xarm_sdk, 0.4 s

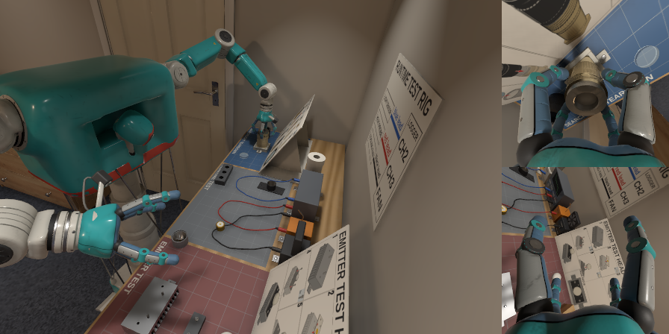R 464 -223 311, 60 72 -34, 79 -60 12, 126, tips 0 -73 123, 72 0 123, 0 72 123, -72 0 123. L 278 614 87, 0 -1 -100, 23 -97 1, 65, tips 0 39 123, 39 0 123, 0 -39 123, -39 0 123. Base. Camera 722 -418 664, -36 73 -58, 88 47 5
right.set_servo_cartesian([464.3, -223.1, 311.4, 161.4, -68.7, 70.3])
right.set_gripper_position(850)
right.move_thumb(0.0, -72.6, 123.2)
right.move_index(72.4, 0.0, 123.3)
right.move_middle(0.0, 72.4, 123.3)
right.move_ring(-72.4, 0.0, 123.3)
left.set_servo_cartesian([278.4, 614.2, 87.2, 179.6, 0.4, 13.6])
left.set_gripper_position(436)
left.move_thumb(0.0, 39.0, 123.2)
left.move_index(39.4, 0.0, 123.0)
left.move_middle(0.0, -39.1, 123.0)
left.move_ring(-38.8, 0.0, 122.7)
base.move(0.0, 0.0, 0.0)

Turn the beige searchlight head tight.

right.set_servo_cartesian([464.4, -223.1, 311.4, 161.4, -68.7, 70.3])
left.set_servo_cartesian([278.7, 614.6, 87.2, 180.1, 0.6, 64.2])
left.set_gripper_position(437)
left.move_thumb(0.0, 38.7, 123.2)
left.move_index(39.6, 0.0, 123.1)
left.move_middle(0.0, -39.4, 123.0)
left.move_ring(-38.5, 0.0, 122.8)
